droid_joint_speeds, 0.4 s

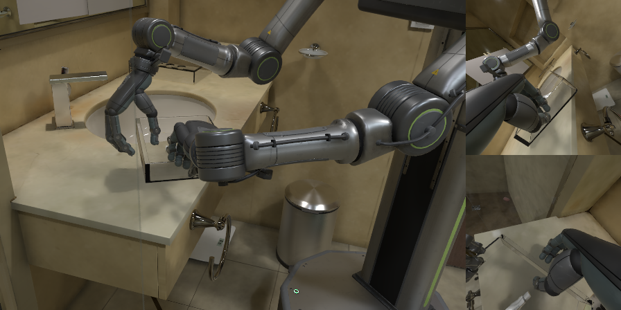R joints 28 12 84 20 -87 18, 687 -233 886, -25 25 -94, 96 -5 -27, 41, tips 18 27 148, 25 85 149, 5 85 149, -15 85 145, -33 87 130. L joints 39 -6 51 66 -88 -108, 623 -89 883, 5 -53 -84, 40 78 -47, 1, tips 18 -45 147, 25 -65 149, 4 -63 149, -14 -62 144, -33 -61 130. Torso joints 866. Camera 950 582 1294, -48 -76 -45, -86 50 7

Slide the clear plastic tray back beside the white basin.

[0.00, 0.00, 0.00, -0.01, 0.01, 0.01, 0.79, 0.001, 0.017, -0.004, 0.000, -0.013, -0.002, -0.001, -0.010, -0.001, 0.000, -0.007, 0.000, 0.000, -0.004, 0.000, 0.00, 0.00, 0.00, 0.00, 0.00, 0.00, 1.00, 0.000, 0.000, 0.000, 0.000, 0.000, 0.000, 0.000, 0.000, 0.000, 0.000, 0.000, 0.000, 0.000, 0.000, 0.000, 0.000]
